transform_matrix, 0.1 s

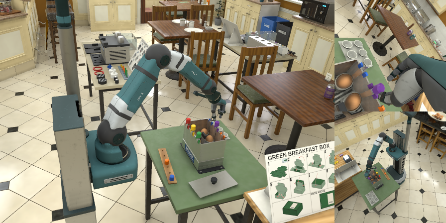R 645 179 243, 1 -7 -100, 93 37 -1, 18, tips 15 24 124, 15 71 126, 7 43 73. Base. Camera -90 -942 1033, 32 80 -51, 94 -34 5
matrix: -0.368 0.930 0.013 0.645 0.927 0.368 -0.073 0.179 -0.072 -0.014 -0.997 0.243; gripper: 0.018; thumb: 0.015 0.024 0.124; index: 0.015 0.071 0.126; middle: 0.007 0.043 0.073
base: 0.000 0.000 0.000

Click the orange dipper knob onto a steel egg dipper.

matrix: -0.514 0.858 -0.018 0.629 0.845 0.502 -0.183 0.180 -0.148 -0.109 -0.983 0.265; gripper: 0.019
